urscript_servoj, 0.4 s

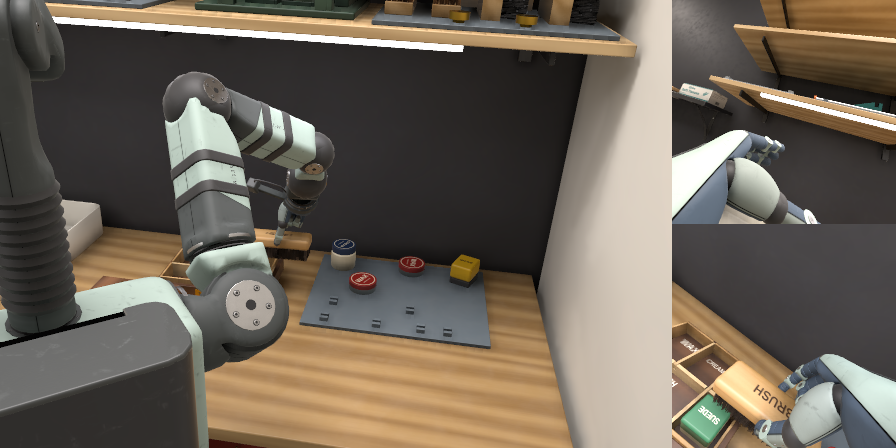R joints 136 2 -66 111 -55 6 22, 466 -466 937, 20 24 -95, 77 -64 0, 24, tips 13 14 105, 12 63 105, 6 37 53, -9 36 47. L joints 143 62 41 111 -17 -3 -4, 541 140 1187, 17 -97 -14, -91 -10 -41, 81, tips 13 10 103, 18 -89 104, 3 -89 105, -11 -90 102. Torso joints 628. Base. Camera -529 33 1496, 76 -48 -43, -52 -86 4
servoj([2.3708, 0.0285, -1.1578, 1.9388, -0.9636, 0.1125, 0.3814]) # right
rq_move(180) # right
set_thumb([0.013, 0.014, 0.105]) # right
set_index([0.012, 0.063, 0.105]) # right
set_middle([0.006, 0.037, 0.053]) # right
set_ring([-0.009, 0.036, 0.047]) # right
servoj([2.4887, 1.0903, 0.7201, 1.9392, -0.2990, -0.0533, -0.0677]) # left
rq_move(0) # left
set_thumb([0.013, 0.010, 0.103]) # left
set_index([0.018, -0.089, 0.104]) # left
set_middle([0.003, -0.089, 0.105]) # left
set_ring([-0.011, -0.090, 0.102]) # left
set_torso([0.628])
set_base([0.000, 0.000, 0.0000])

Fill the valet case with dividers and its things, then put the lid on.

servoj([2.3503, -0.2596, -0.9594, 1.9513, -0.7994, 0.1382, 0.6956]) # right
rq_move(229) # right
set_thumb([0.014, 0.029, 0.102]) # right
set_index([0.014, 0.050, 0.103]) # right
set_middle([0.006, 0.037, 0.054]) # right
set_ring([-0.008, 0.036, 0.047]) # right
servoj([2.4912, 1.0906, 0.7206, 1.9402, -0.2970, -0.0531, -0.0666]) # left
set_base([0.000, 0.000, 0.0002])
